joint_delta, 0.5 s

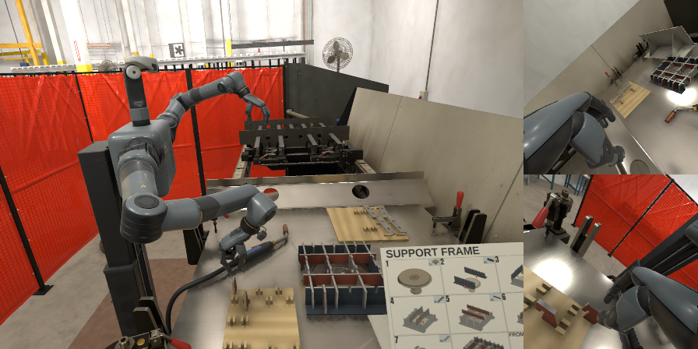R joints 14 79 -31 123 101 -103 -126, 326 -334 125, 0 0 -100, -98 18 0, 8, tips 22 28 125, 25 62 125, 6 44 74, -13 40 66. L joints 74 101 -44 126 103 -69 28, 514 240 485, 0 -1 -100, -92 39 0, 45, tips 17 -16 123, 26 -78 125, 6 -77 125, -15 -78 121. Torso joints 867. Base. Camera 315 -1128 714, 14 93 -34, 98 -17 -5

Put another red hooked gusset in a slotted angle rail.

R494493490498484508497499t500500500i500500500m500500500r500500500 L500499500500499500501500t500500500i500499500m500500500r500500500 B500500500
